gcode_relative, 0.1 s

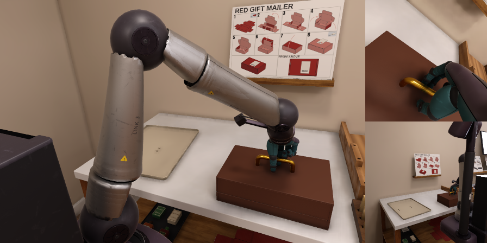R 463 -280 102, 0 0 -100, 100 -7 0, 25, tips 15 28 124, 24 67 125, 6 68 125, -10 40 66, -22 39 60. Base. Camera -203 -313 521, 82 42 -39, 42 -90 -7

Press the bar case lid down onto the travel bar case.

G91 G1 X0.4 Y-0.1 Z5.0 A0.0 B0.0 C0.0 S32.4
M100 (thumb) -0.1 -0.9 0.1
